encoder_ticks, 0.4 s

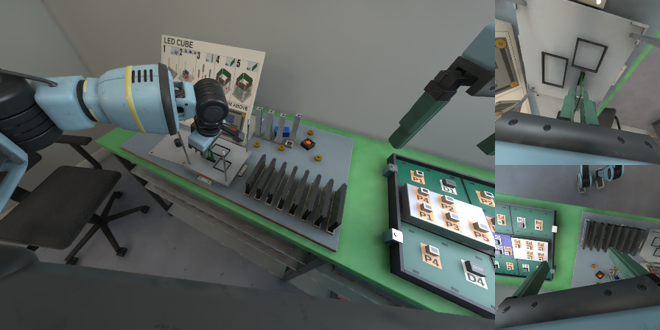R joints 11 138 42 115 136 -82 48, 399 -245 1107, 0 0 -100, 0 100 0, 110. L joints 126 29 -103 95 80 -91 137, 559 181 872, 15 28 -95, -94 34 -4, 11. Torso joints 365. Base. Head 6 51. Camera 204 8 1261, 63 7 -77, 10 -99 0
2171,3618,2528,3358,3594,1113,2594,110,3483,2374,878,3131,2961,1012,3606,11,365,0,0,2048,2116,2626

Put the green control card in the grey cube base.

2171,3617,2527,3358,3593,1113,2593,110,3483,2378,882,3139,2956,1017,3612,0,365,0,0,2048,2116,2626
